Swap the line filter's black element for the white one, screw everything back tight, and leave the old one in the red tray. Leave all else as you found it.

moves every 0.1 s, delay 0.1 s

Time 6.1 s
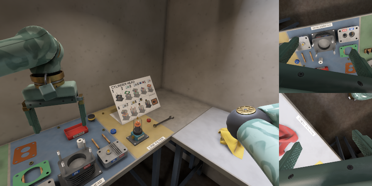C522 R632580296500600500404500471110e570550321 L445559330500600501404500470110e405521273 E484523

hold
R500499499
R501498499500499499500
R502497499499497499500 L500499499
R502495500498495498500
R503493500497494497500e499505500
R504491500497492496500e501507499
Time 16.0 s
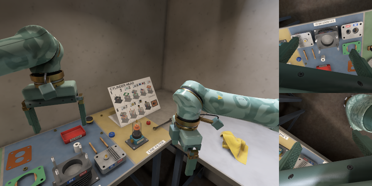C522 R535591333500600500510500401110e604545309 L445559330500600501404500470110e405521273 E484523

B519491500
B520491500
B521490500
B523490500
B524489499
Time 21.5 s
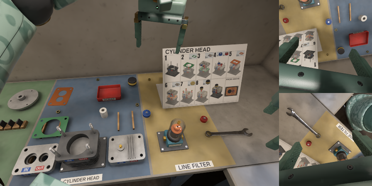C545 R591582299500600500451500413110e633536239 L516550349500600500405500531110e450512324 E519547

hold
hold
R492500502500498500470 L492499497
R482502506500497500500 L483499494
R470503511500496500500 L471500490
R461504514500496500500 L462500487
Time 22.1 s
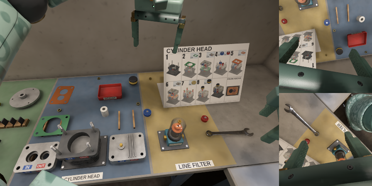C546 R586583300500600500453500412080e631536242 L512550347500600501405500532110e446512325 E519547

R453505517500496500500 L454499484
R448506519500496500500 L451499483
R446506519500496500500 L453499483
R446507520501496500500 L459499485
R447508519501496500500 L470499489
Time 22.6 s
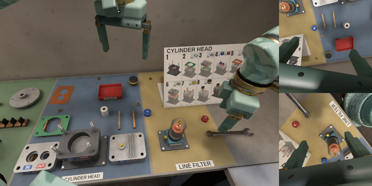C546 R561586309501600499460500408080e619538262 L489550339501600501405500531110e423511321 E519547

R449512518501496501500 L479500493499500501500e482504494
R459518515500496501500 L489500496
R471523511500497500500
R484523506501496500500
R493519502501496501500
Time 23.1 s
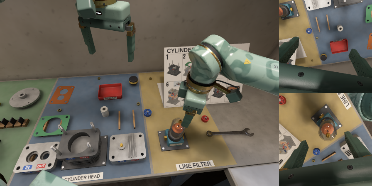C546 R539595317501600499466499406080e601543277 L481550336500600500405500531110e414513318 E519547

R498511500
hold
hold
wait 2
R498510498500506500500
R496522497500513499500
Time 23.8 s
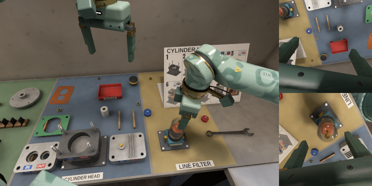C546 R538599317500600500469500405080e600547278 L481550336500600500405500531110e414513318 E519547

R497535497500516499500
R499542498500517500500
R500537499500516500500
R500527499501515500500
R499514499501510500500
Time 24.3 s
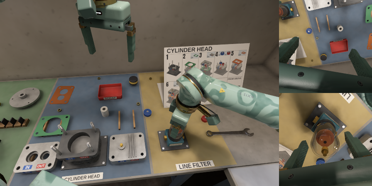C546 R537615316500600499445500417080e597559276 L481550336500600500405500531110e414513318 E519547

R500505499500504500460
R500500500500500500460
R500500500500499500460
R499499499500499500460
R499499499500500500490
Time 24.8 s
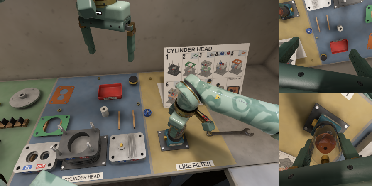C546 R537619316500600500437500422054e597562275 L481550336500600500405500531110e414513318 E519547

R499499499500499500490
R499499499500499500490
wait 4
R500499499500485500500
R500499500500468500500
R500499500500452500500
R500499500500442500500
R500499500499438500500
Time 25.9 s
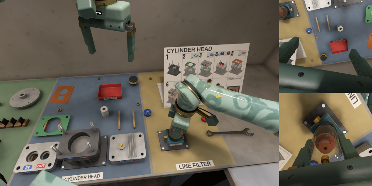C546 R537619317500600500472500404054e597559276 L481550336500600500405500531110e414513319 E519547

R501499500499438500500
R501499500499438500500
R501499500499438499500
R501499500499438499500
R501499500499438499500
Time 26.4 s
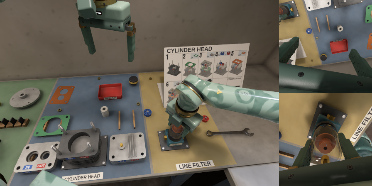C546 R537619317499600501574501433054e598550278 L481550336500600500405500531110e414513319 E519547

R501499500499438499500
R501499500499437499500
R501499500500438499500
R501499500500438499500
R500499500500438499500
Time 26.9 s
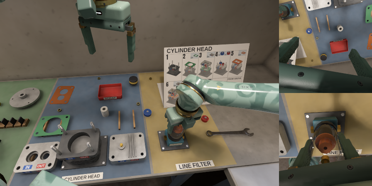C546 R537619316499600500592501538054e597542280 L481550336500600500405500531110e414513318 E519547

R500499500500439499500
R500499500500438499500
R500499500500438499500
R500499500500438499500
R500499500500438499500
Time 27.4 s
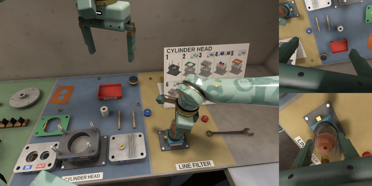C546 R537619316499600500506500600054e595535281 L481550336500600500405500531110e414513318 E519547

R500499500500438499500
R500498500500438499500
R500498500500438499500
R500498500500438500500
R500498500500440500500
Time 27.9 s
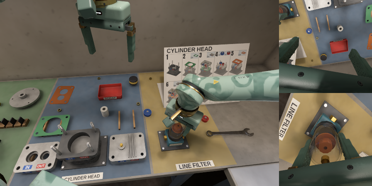C546 R537619316500600499413500549054e592530282 L481550336500600500405500531110e414513318 E519547

R501498500500449500512
R501498500500481500500
R500498499500517500500
R500499499501543500500
R500499499501555500500
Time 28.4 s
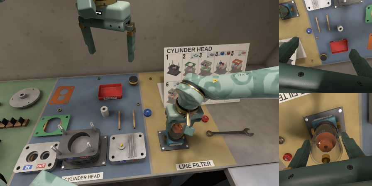C546 R537619317500600499400500499066e591528283 L481550336500600500405500531110e414513318 E519547

R500500500500561500500
R500500500500561500500
R500500500500563500500
R500500499500561500500
R500500499501562500500
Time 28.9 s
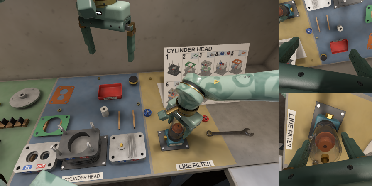C546 R537619317500600500450500586066e593532282 L481550336500600500405500531110e414513318 E519547

R500499499501562500500e505513498
R499499499501562500500
R499500500500561500500
R500500500500560500500
R500500500501561500500
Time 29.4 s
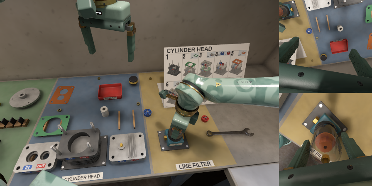C546 R537618317500600500556500583066e595538281 L481550336500600500405500531110e414513318 E519547

R500499499501561500500
R500500499500562500500
R500500500500562500500
R500500500500561500500
R500500499501562500500
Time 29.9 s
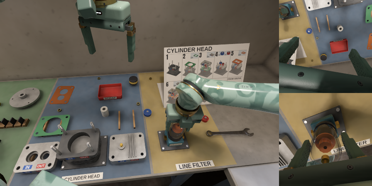C546 R537618317500600500599500488066e597544279 L481550336500600500405500531110e414513318 E519547

R500500499501561499500
R499500499500561500500
R499500500500562500500
R500500500501561500500
R500499500501561500500
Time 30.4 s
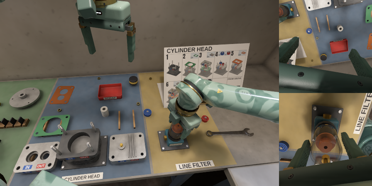C546 R537619317500600500533500405066e598552278 L481550336500600500405500531110e414513318 E519547

R500500499500559500500
R500501499500551500460
R500501499500518500460
R500500499500482500460
R500500500500456500490
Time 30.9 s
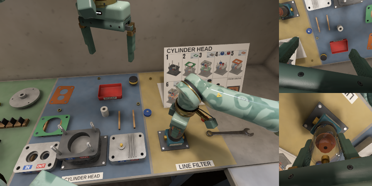C546 R537619316500600500450500413054e598559276 L481550336500600500405500531110e414513318 E519547

R500500500500443500490
R500500500500439500490
R500500500499437500500
R500500500499437499500
R500500500500438499500
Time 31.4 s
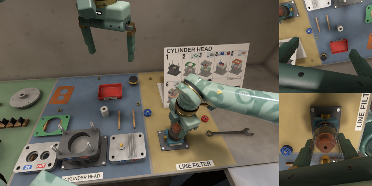C546 R537619317500600500532500405054e598551278 L481550336500600500405500531110e414513319 E519547

R500500500500439499500
R500500500500438499500
R501500500500438499500
R501500500500437499500
R501500500500438499500
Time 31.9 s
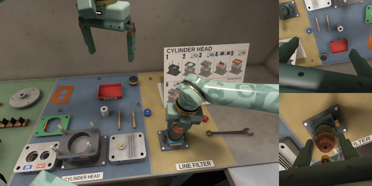C546 R537619317499600500600501499054e597543280 L481550336500600500405500531110e414513319 E519547

R501500500500438499500
R501500500500437499500
R501499500500438499500
R501499500500438499500
R501499500500437499500
